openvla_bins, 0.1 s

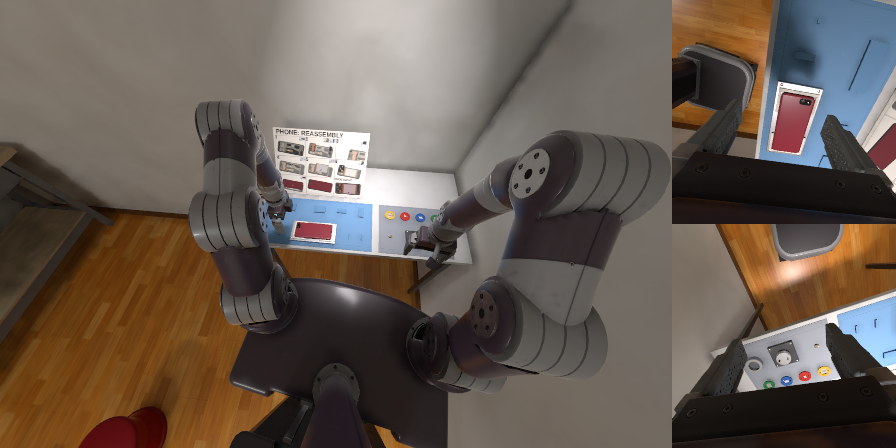R 271 93 696, 0 49 87, -97 -22 13, 94. L -197 -19 854, 0 50 87, 10 -86 50, 94. Base. Camera 897, 0 -49 -87

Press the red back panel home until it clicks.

done
